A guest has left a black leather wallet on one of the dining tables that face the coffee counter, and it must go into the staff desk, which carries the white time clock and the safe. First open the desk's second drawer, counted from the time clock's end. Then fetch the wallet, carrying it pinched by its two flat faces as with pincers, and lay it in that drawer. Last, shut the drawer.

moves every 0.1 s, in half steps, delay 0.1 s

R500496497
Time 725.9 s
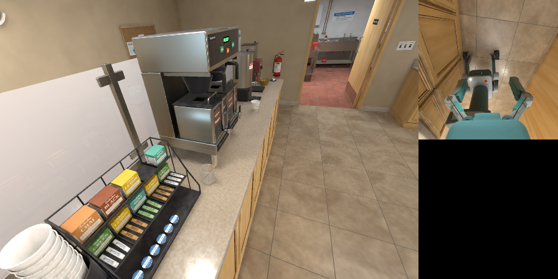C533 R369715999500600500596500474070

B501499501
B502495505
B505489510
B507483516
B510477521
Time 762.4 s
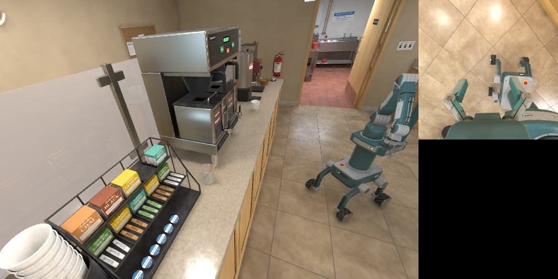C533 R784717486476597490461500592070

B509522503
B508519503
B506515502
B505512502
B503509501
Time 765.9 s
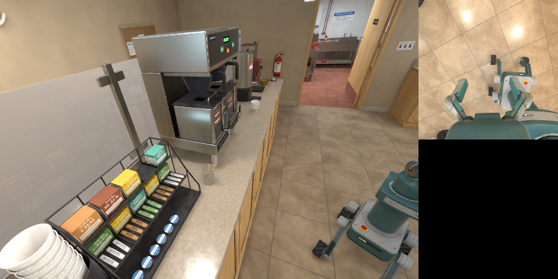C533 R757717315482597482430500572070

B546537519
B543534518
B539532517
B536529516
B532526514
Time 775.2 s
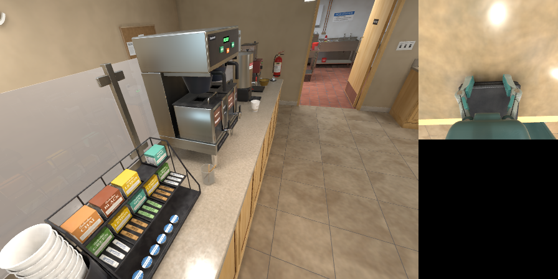C533 R786751075489597476409500542051

R525498559
R520498548
R514496535
R509496521
hold
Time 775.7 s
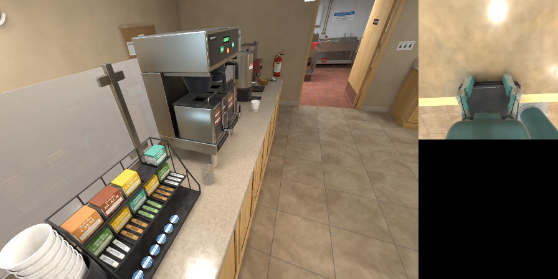C533 R791752086489597477409500542051

R501496504
hold
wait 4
R497490500
R498480497498498501500
R499460498499496506500
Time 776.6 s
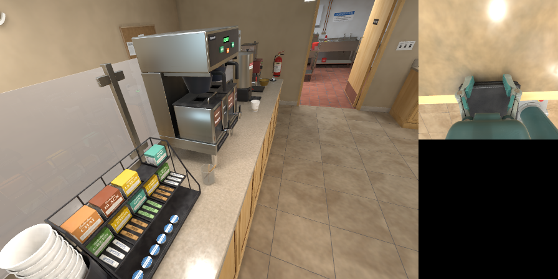C533 R791751086489597477409500542051

R500446503497494510500
R504446515497490515500
R508460527494486522500
R514476535494484528500
R515488539493482531500
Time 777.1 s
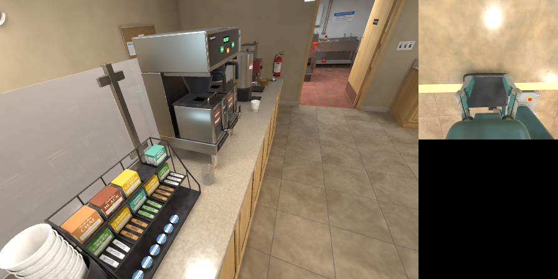C533 R792740089478593472406488533051

R518494542493480531500
R518494542492480532500
R516494543493480533500
R516494543493480533500
R518494542493480533500
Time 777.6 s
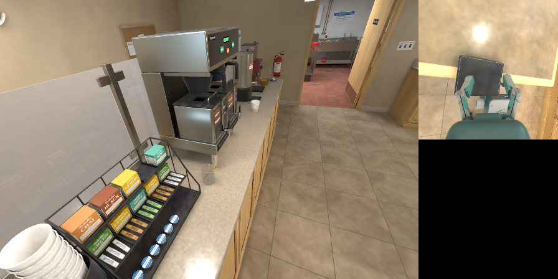C533 R797738100458581460409462518051

R519494544493480531500
R517494545493480531500
R516494543493482533500
R514498537493482533500
R513502530493480531500
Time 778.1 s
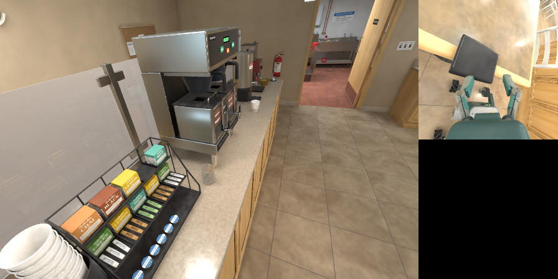C533 R802738111445563446422437506051

R508510524493480531500
R506516518493480533500
R505520514493480533500
R504522512492480532500
R504522512493480531500
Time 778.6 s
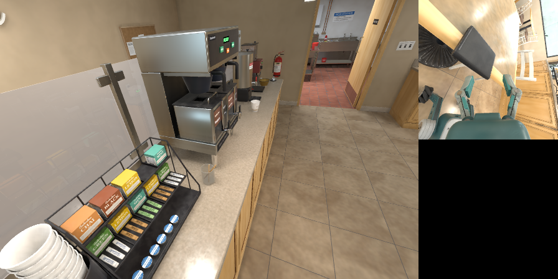C533 R805742116441542431444417498051

R504520512493480531500
R504520512492480532500
R504520512492480532500
R504520512492480532500
R503520508493480531500
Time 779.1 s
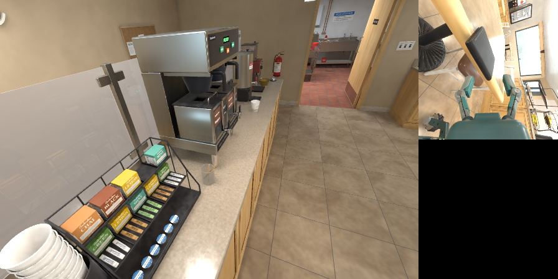C533 R806748119446520418471404496051

R496520495495480532500
R491516482493482531500
R483510468494486525500
R477504457495488516500
R477502454
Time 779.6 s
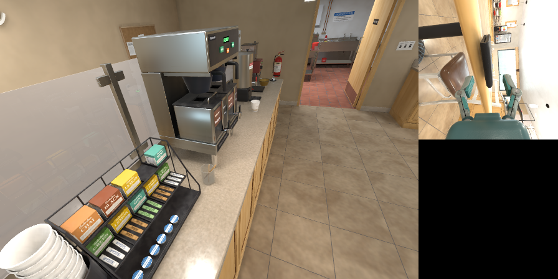C533 R804753114457502410498400499051

R479498460500498503500
R485496471
R491496482
R494498492
R497498500
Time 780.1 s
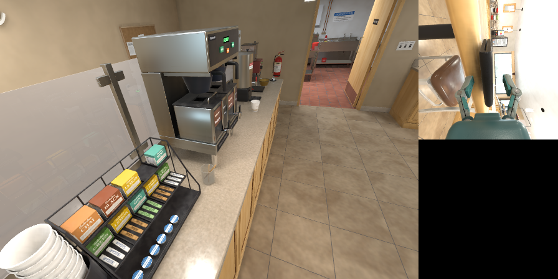C533 R800753105458500409500400500051

hold
hold
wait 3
R498496501500500500460
R498496501500500500460
R500498503500500500460
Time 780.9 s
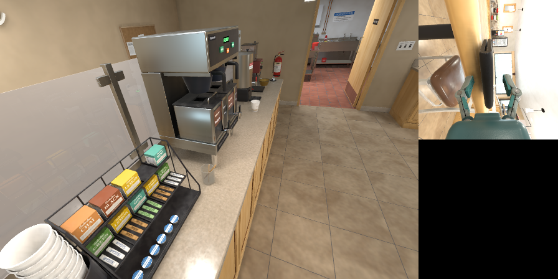C533 R800753105458500409500400500043

R500498503500500500460
R498496501500500500472
R498496501
hold
hold
hold
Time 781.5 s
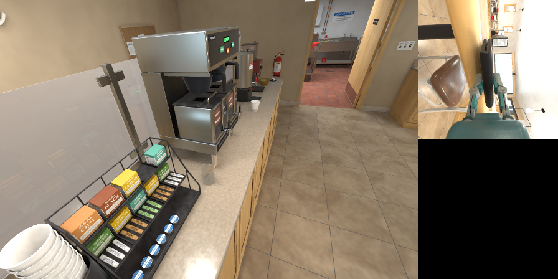C533 R800753105458501409500400499017

hold
R500494503
R500486503
R501470504
R501452504
R501434504497500500500
R498418501
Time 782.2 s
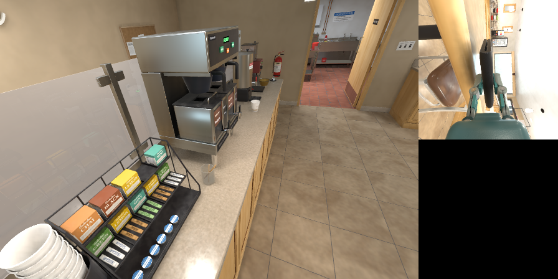C533 R800744106458500409500400500017

R497406500
R497402500
R498416501
R500436500
R500460500
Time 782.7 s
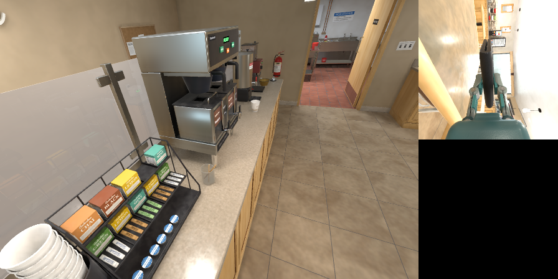C533 R800723105458500409500400500017

hold
R498494501
hold
hold
B499499500
B497498499
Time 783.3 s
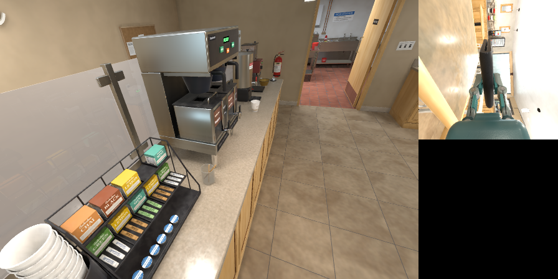C533 R800721105458500409500400500017

B495496498
B492494496
B488492495
B485490494
B483488493
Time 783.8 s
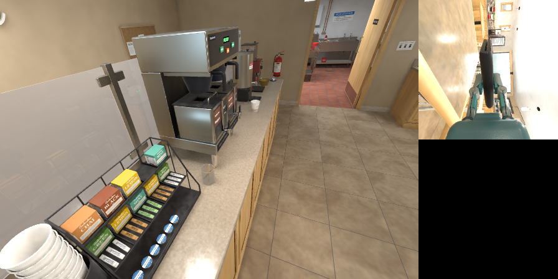C533 R798721110457500410500400500017

B480485492
B477483491
B475482490
B472481489
B469479487
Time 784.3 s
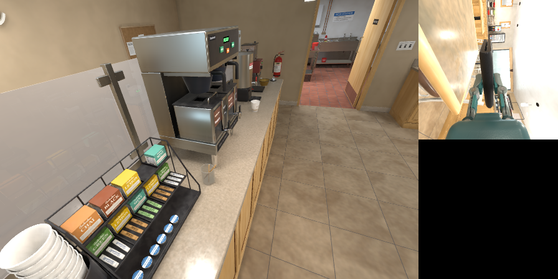C533 R791721123454500411500400500017

B466477486
B464475485
B462473485
B460472484
B457470483
